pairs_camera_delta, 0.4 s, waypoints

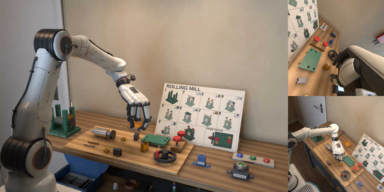R -31 136 1234, -6 98 18, 78 16 -61, 36, tips 21 38 176, 33 95 178, 9 95 178, -14 57 94, -30 55 85. Base. Camera 609, 0 -96 -28

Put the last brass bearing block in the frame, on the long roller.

position x=+37 y=+36 z=-9 rotation rx=-2.9 ry=+0.6 rz=+1.6 grip=+1 thumb thumb_x=+0 thumb_y=-1 thumb_z=+0 index index_x=+0 index_y=+0 index_z=+0 middle middle_x=+0 middle_y=+0 middle_z=+0 ring ring_x=+0 ring_y=+0 ring_z=+0 little little_x=+0 little_y=+0 little_z=+0 | base forward=+0 left=+0 turn_left=+0.0
